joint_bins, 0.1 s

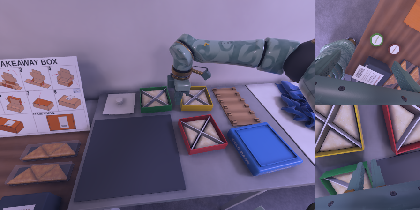R joints 104 46 -97 95 -120 100 124, 547 -249 74, 1 1 -100, -96 28 0, 16. L joints 127 108 -98 138 148 -135 -9, 285 429 155, -1 -1 -100, 100 0 -1, 110. Torso joints 236. Base. Head -21 46. Camera 187 -28 471, 66 -25 -71, -35 -94 0

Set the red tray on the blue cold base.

131 140 124 142 129 125 96 37 128 128 128 128 128 128 128 255 128 128 128 128 128 128
